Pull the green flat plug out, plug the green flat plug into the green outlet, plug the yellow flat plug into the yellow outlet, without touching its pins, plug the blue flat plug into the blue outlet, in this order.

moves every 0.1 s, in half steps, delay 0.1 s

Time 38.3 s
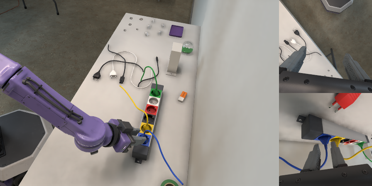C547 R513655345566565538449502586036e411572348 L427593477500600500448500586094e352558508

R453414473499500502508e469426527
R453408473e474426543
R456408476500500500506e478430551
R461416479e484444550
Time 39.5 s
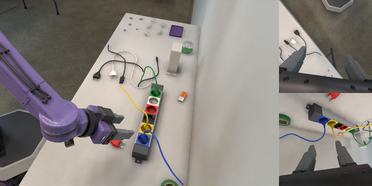C547 R501633339566565538449502586050e405555359 L427593477500600500448500586094e352558508

hold
hold
hold
hold
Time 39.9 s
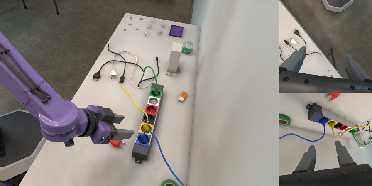C547 R501633339566565538449502586050e405555359 L427593477500600500448500586094e352558508

done
